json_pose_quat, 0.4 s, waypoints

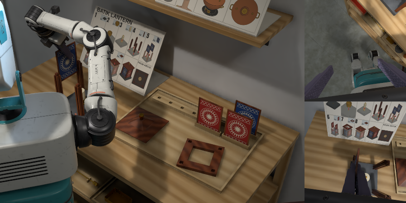R 650 -201 1059, 30 -39 -87, -79 -61 0, 3. L 284 112 1211, 0 0 -100, 0 -100 0, 128. Base. Camera -885 -145 1991, 76 -21 -61, -25 -97 1
{"right": {"position": [0.650, -0.201, 1.059], "rotation": [0.113, 0.866, -0.428, 0.232], "gripper": 0.003}, "left": {"position": [0.284, 0.112, 1.211], "rotation": [0.001, 1.000, 0.000, 0.000], "gripper": 0.128}, "base": [0.000, 0.000, 0.000]}

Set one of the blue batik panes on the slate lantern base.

{"right": {"position": [0.650, -0.201, 0.993], "rotation": [0.112, 0.866, -0.428, 0.231], "gripper": 0.000}}
